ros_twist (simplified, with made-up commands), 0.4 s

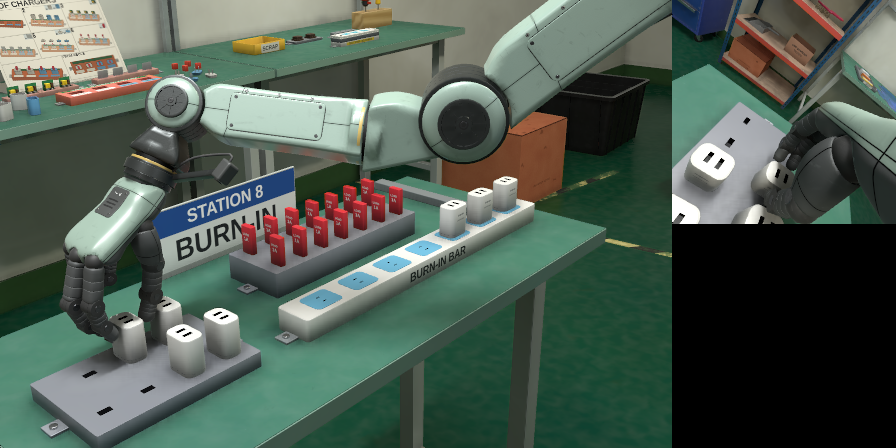R 726 307 75, 0 0 -100, 34 94 0, 36, tips 20 28 149, 30 83 149, 8 84 150, -13 49 80. Camera 119 976 540, 40 -84 -38, -91 -42 -3

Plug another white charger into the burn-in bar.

twist: {linear: {x: 0.001, y: 0.000, z: -0.010}, angular: {x: 0.00, y: 0.00, z: 0.02}}
gripper: {position: 0.036}
thumb: {thumb_x: 0.000, thumb_y: 0.000, thumb_z: 0.000}
index: {index_x: 0.000, index_y: 0.000, index_z: 0.000}
middle: {middle_x: 0.000, middle_y: 0.000, middle_z: 0.000}
ring: {ring_x: 0.000, ring_y: 0.000, ring_z: 0.000}
